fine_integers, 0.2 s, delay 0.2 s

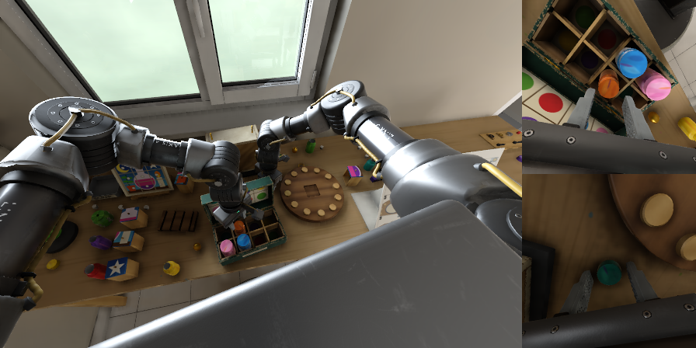R 528 -206 19, -1 0 -100, -90 -44 0, 50. L 372 -34 122, -2 -1 -100, -49 87 0, 42. Base. Head -20 54. Camera 119 -25 728, 55 -20 -81, -34 -94 0
52794,-20559,1852,26609,-16666,-76,5029,37246,-3362,12249,7815,-30180,63,4163,0,0,0,-3520,9492

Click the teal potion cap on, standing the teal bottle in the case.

52829,-20543,1468,26651,-16693,-76,5029,37240,-3367,12244,7818,-30181,66,4163,-11,0,-2,-3499,9491
